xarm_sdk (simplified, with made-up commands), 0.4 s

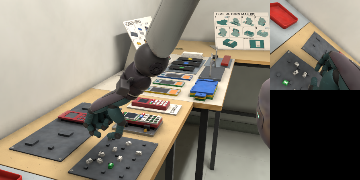R 500 118 41, -1 1 -100, 100 3 -1, 7, tips 17 31 106, 18 63 108, 7 44 74, -10 41 66, -21 39 60. Base. Camera 195 695 385, 35 -88 -31, -93 -37 1
arm.set_servo_cartesian([500.2, 118.2, 40.7, -179.2, -0.6, 91.9])
arm.set_gripper_position(65)
arm.move_thumb(17.3, 31.0, 106.1)
arm.move_index(17.7, 62.8, 108.1)
arm.move_middle(6.7, 43.8, 74.3)
arm.move_ring(-9.8, 40.7, 65.6)
arm.move_little(-21.5, 39.0, 59.8)
base.move(0.0, 0.0, 0.0)

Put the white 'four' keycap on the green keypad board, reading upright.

arm.set_servo_cartesian([502.9, 127.9, 19.0, -179.8, -0.2, 84.0])
arm.set_gripper_position(62)
arm.move_thumb(17.1, 31.0, 106.0)
arm.move_index(17.3, 62.5, 108.1)
arm.move_middle(6.7, 43.6, 74.0)
arm.move_ring(-9.8, 40.7, 65.4)
arm.move_little(-21.1, 39.0, 59.5)
